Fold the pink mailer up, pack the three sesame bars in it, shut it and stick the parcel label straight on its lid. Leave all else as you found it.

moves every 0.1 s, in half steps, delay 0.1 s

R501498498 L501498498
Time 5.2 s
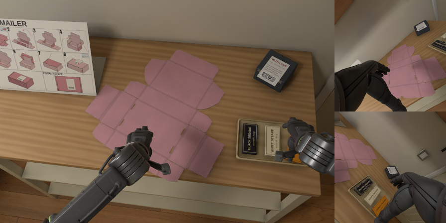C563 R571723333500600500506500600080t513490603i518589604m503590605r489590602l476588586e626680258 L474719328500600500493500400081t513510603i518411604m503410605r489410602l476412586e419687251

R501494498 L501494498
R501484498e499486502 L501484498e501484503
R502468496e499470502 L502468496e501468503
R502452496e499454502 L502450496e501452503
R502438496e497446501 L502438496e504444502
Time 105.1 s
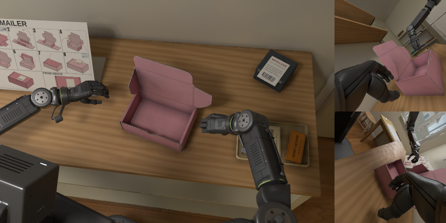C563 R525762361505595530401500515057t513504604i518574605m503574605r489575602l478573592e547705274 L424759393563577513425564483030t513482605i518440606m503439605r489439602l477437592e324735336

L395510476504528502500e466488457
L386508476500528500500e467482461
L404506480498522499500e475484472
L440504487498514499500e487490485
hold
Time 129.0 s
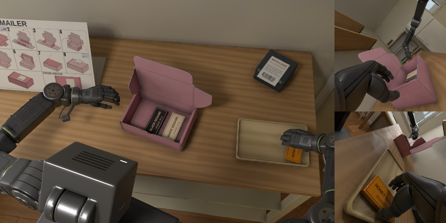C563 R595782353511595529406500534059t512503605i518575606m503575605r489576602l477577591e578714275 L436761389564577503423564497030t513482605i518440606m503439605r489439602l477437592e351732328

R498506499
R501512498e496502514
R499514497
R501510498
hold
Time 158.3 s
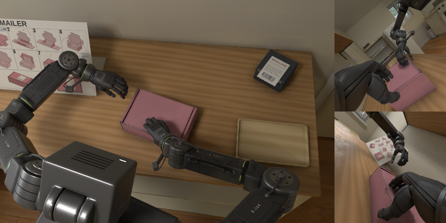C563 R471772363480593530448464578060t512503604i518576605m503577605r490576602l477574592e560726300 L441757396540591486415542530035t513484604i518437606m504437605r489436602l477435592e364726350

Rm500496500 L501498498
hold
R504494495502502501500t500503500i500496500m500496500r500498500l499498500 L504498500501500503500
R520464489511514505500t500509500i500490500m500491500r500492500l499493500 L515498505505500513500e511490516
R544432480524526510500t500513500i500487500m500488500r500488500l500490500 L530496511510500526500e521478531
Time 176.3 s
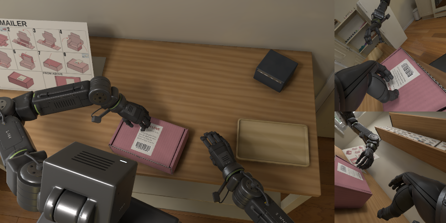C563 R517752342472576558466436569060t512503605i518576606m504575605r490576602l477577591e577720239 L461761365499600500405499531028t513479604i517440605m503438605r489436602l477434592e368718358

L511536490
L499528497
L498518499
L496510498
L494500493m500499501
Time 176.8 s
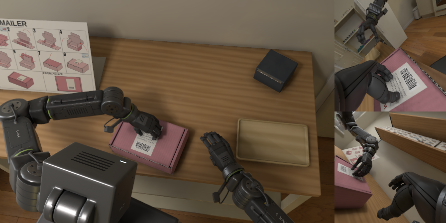C563 R517752341472576558466435568060t512503605i518576606m504575605r490576602l477577591e577720239 L467767361500600500405500531035t513485605i517437605m503438604r489436602l477434592e372723359

L490490483
L482488462
L475490443
L475500443
L482512457e481494489
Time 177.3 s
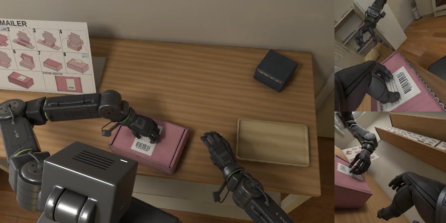C563 R517752342471576558466435569060t512503605i518576606m504575605r490576602l477577591e577720239 L465766356499600500405499530035t513485605i517437605m503437605r489436602l477434592e370722358

L488518477
L496518494
R500500500 L504514515
L513512536
L521512553t499499500
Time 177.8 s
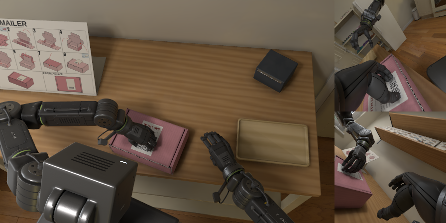C563 R517752341471576558466435568060t512503605i518576606m504575605r490576602l477577591e577720239 L463768352500600500405500531035t514485605i518437605m504438604r489436602l477434592e368721357

L525512563
L525512568t495499500
L522512564t495499500i500499501m499497502
L516512548
Lt492500500m499496502
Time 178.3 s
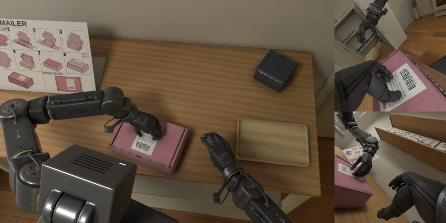C563 R517752341472576558466435568060t512503605i518576606m504575605r490576602l477577591e577721239 L468767363500600500405500531033t515484605i518438605m503438605r489436602l477434592e374723360

Li499498501
hold
Lm500495501
Li499497500
Rt500493500i500507500m500507501r500507500l500506497 L492498508500498500500t498505499i498493499m500490501r500496500l500496500
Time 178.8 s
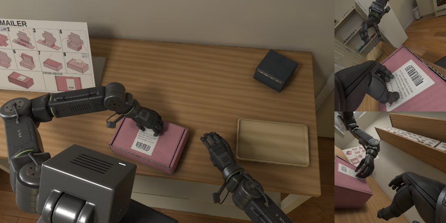C563 R517752341472576558466435568060t512503605i518576606m504575605r490576602l477577591e577721239 L469767365500600500405500531033t511484605i518438606m503438605r489436602l477434592e375723360

Rt500488499i500510500m500513501r500512500l500509496 L481468514501498498500t498513499i498486499m500484501r500490500l500491500
Rt500488498i500510499m500513500 L454446521499494493500t499521499i498479499m499477500r500485500l500490499
Ri500507498r500508499l499506497 L415436530498490484500t502519500i500483500m500481499r500484500l499486496
Rl499504498 L383446534497486477500t503516499i501488500m500486499r501485500l499486494
Rl499503498 L368460538494482473500i501493499m500494500
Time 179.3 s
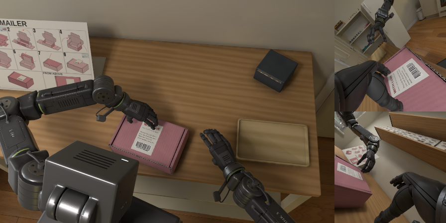C563 R518752342471576558466435569080t512490603i518587605m504589605r490589602l477585587e578720239 L460760369506600499404506527077t510504604i516415605m503414605r489420603l477420590e367718358

L365468544494482473500i501497499r500493499
L368472547494482473500
L370474548494482473500m500501500
L369474545495480472500r500499500
L392476538497482477500
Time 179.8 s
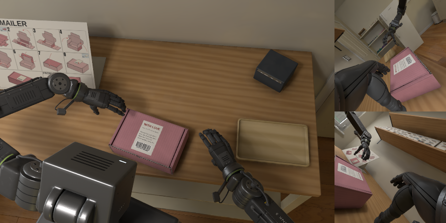C563 R517752342471576558466435569080t512490603i518589604m504590605r490590602l477585587e577720239 L433753378525597497404526514081t512510603i518411604m503410605r489410602l476412586e347700340

L431484524
hold
hold
hold
L501498498500500500500
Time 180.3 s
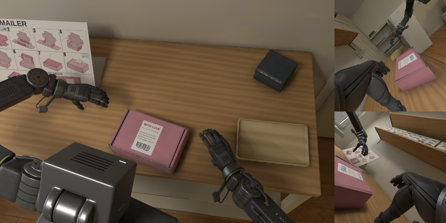C563 R517752342471576558466436569080t512490603i518589604m504590605r490590602l477586587e578720239 L422751382534594498406534508081t512510603i518411604m503410605r489410602l476412586e343691334

hold
hold
hold
R502500496
hold
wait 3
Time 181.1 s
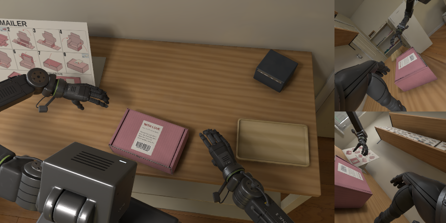C563 R517752342471576558466435569080t512490603i518589604m504590605r490590602l477586587e577720239 L422751382534594498406534508081t512510603i518411604m503410605r489410602l476412586e343691334

hold
hold
hold
hold
hold
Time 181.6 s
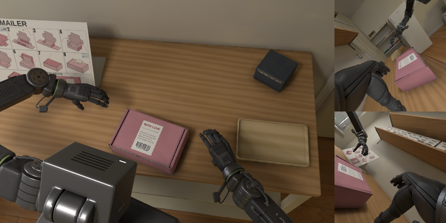C563 R517752341472576558466436569080t512490603i518589604m504590605r490590602l476587586e577720239 L422751382534594498406534508081t512510603i518411604m503410605r489410602l476412586e343691334

hold
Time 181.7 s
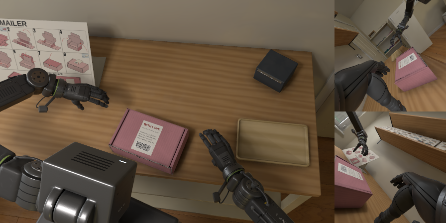C563 R517752341472576558466436569080t512490603i518589604m504590605r490590602l476587586e577720239 L422751382534594498406534508081t512510603i518411604m503410605r489410602l476412586e343691334

hold
hold
hold
hold
hold
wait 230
done
